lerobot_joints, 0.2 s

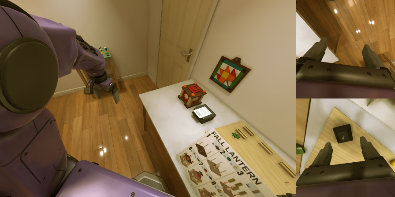R joints 166 40 -54 121 -22 -23 -19, 245 -543 95, 1 0 -100, 19 98 1, 74. L joints 170 -18 -24 120 44 -70 -16, 400 329 329, 0 0 -100, 0 100 0, 94. Torso joints 797. Base. Camera 125 23 712, 65 20 -74, 30 -95 0
{"right_j1.pos": 165.8, "right_j2.pos": 40.0, "right_j3.pos": -53.9, "right_j4.pos": 121.0, "right_j5.pos": -22.2, "right_j6.pos": -23.2, "right_j7.pos": -19.3, "right_grip.pos": 79, "left_j1.pos": 169.9, "left_j2.pos": -18.4, "left_j3.pos": -24.2, "left_j4.pos": 120.5, "left_j5.pos": 43.7, "left_j6.pos": -70.4, "left_j7.pos": -15.5, "left_grip.pos": 100, "t1.pos": 797.2, "forward.pos": 0.0, "left.pos": 0.0, "turn_left.pos": 0.0}

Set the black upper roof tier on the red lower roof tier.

{"right_j1.pos": 165.4, "right_j2.pos": 39.8, "right_j3.pos": -54.4, "right_j4.pos": 121.0, "right_j5.pos": -21.5, "right_j6.pos": -22.9, "right_j7.pos": -20.8, "right_grip.pos": 79, "left_j1.pos": 169.9, "left_j2.pos": -18.5, "left_j3.pos": -24.2, "left_j4.pos": 120.5, "left_j5.pos": 43.7, "left_j6.pos": -70.4, "left_j7.pos": -15.6, "left_grip.pos": 100, "t1.pos": 797.2, "forward.pos": -0.1, "left.pos": 0.0, "turn_left.pos": 0.0}
